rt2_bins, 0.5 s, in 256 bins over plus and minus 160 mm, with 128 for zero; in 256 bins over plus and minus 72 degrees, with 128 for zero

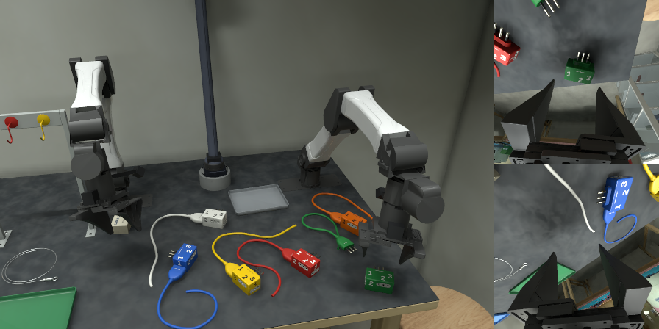R 332 -245 110, 37 13 -92, 37 89 27, 75. L 507 318 83, 19 -15 -97, 43 90 -5, 75. Camera 1129 -90 704, -86 15 -49, 18 98 -1

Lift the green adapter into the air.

0 128 128 128 128 128 128 0 131 128 115 130 127 128 0
